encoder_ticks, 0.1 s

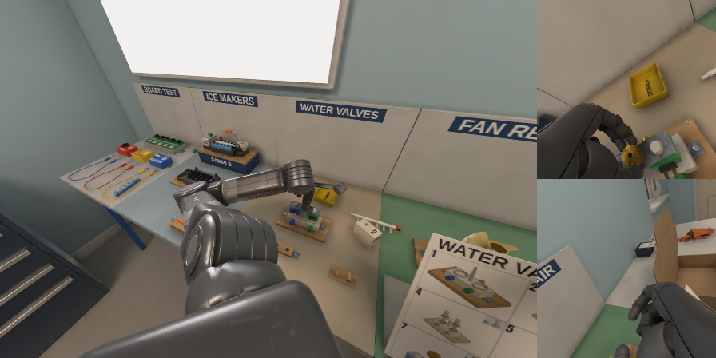R joints 79 11 -58 95 23 -84 120, 606 57 334, 49 66 -57, 80 -60 0, 19, tips 17 23 106, 17 71 108, 6 43 74, -10 40 66, -21 39 59. L joints -34 57 40 138 36 -97 68, 283 478 106, 0 0 -100, -62 -79 0, 23, tips 15 -28 125, 24 -66 126, 7 -67 126, -10 -40 66, -21 -39 60. Torso joints 295. Base. Head 72 38. Camera 37 85 578, 22 75 -62, 95 -30 -4
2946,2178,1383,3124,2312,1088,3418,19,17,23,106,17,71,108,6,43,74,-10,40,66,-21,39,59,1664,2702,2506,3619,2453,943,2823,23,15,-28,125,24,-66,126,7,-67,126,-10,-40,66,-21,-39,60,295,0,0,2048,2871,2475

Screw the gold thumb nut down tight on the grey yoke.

2946,2178,1382,3124,2312,1088,3419,19,17,23,106,17,71,108,6,43,74,-10,41,66,-21,39,59,1629,2681,2548,3616,2479,1004,2737,7,16,-43,120,23,-57,123,6,-60,123,-10,-40,66,-21,-39,58,295,0,0,2048,2870,2475
